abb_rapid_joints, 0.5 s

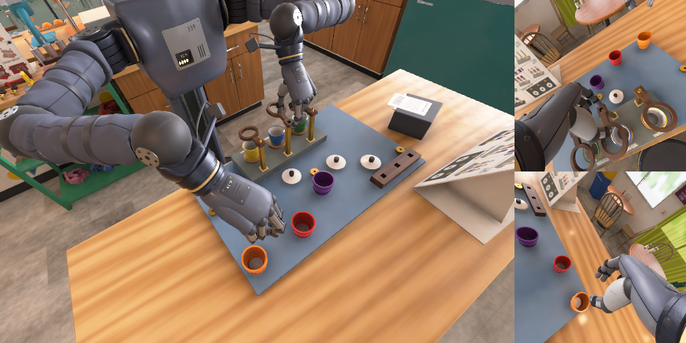R joints 91 39 -82 76 83 -62 8, 680 -181 196, 0 0 -100, 86 50 0, 35, tips 15 22 124, 24 72 125, 6 72 125, -10 40 66, -21 39 60. L joints 84 41 -75 120 68 -85 76, 476 80 172, -19 -16 -97, -98 9 18, 28, tips 15 -17 124, 16 -76 125, 7 -45 63, -11 -43 56, -22 -42 51. Torso joints 698. Base. Camera 860 -269 589, -54 32 -78, 61 78 -10
T_ROB_R: MoveAbsJ [90.7,38.5,-81.5,75.8,83.4,-61.9,7.7], vmax, fine, tool0;
T_ROB_R: g_MoveTo 34.8;
T_ROB_R: Set_thumb [15.2,21.9,124.3];
T_ROB_R: Set_index [23.8,71.7,125.4];
T_ROB_R: Set_middle [6.3,71.8,125.5];
T_ROB_R: Set_ring [-9.6,40.2,66.1];
T_ROB_R: Set_little [-21.2,39.2,59.6];
T_ROB_L: MoveAbsJ [83.8,41.2,-75.4,119.9,68.2,-85.1,75.6], vmax, fine, tool0;
T_ROB_L: g_MoveTo 28.3;
T_ROB_L: Set_thumb [15.4,-16.9,124.5];
T_ROB_L: Set_index [15.6,-75.6,125.4];
T_ROB_L: Set_middle [6.6,-44.9,62.9];
T_ROB_L: Set_ring [-10.5,-42.8,55.9];
T_ROB_L: Set_little [-22.0,-41.8,51.0];
Set_torso [698.0];
Set_base [0.0,0.0,0.0];

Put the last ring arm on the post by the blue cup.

T_ROB_R: g_MoveTo 35.0;
T_ROB_R: Set_thumb [15.5,22.2,124.6];
T_ROB_R: Set_index [23.8,71.5,125.9];
T_ROB_R: Set_middle [6.2,71.5,125.6];
T_ROB_R: Set_ring [-9.7,40.3,65.4];
T_ROB_R: Set_little [-21.0,39.2,59.8];
T_ROB_L: MoveAbsJ [83.3,40.9,-77.0,121.4,64.3,-85.6,76.8], vmax, fine, tool0;
T_ROB_L: g_MoveTo 13.5;
T_ROB_L: Set_thumb [16.7,-32.2,121.6];
T_ROB_L: Set_index [17.0,-60.0,122.5];
T_ROB_L: Set_middle [6.6,-44.4,63.6];
T_ROB_L: Set_ring [-10.8,-43.1,55.5];
T_ROB_L: Set_little [-21.4,-41.3,51.4];
Set_base [0.2,0.0,0.0];
